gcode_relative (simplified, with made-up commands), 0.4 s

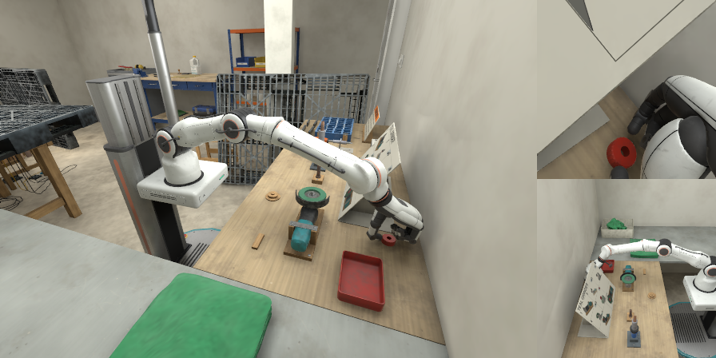R 906 -99 14, 0 0 -100, 94 34 0, 32, tips 22 29 158, 22 103 160, 9 62 105, -14 58 94, -30 55 85. Base. Camera 721 -778 590, -28 82 -50, 95 31 -2

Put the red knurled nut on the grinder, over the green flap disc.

G91 G1 X-0.2 Y-0.8 Z-6.0 A0.0 B0.0 C0.0 S31.6
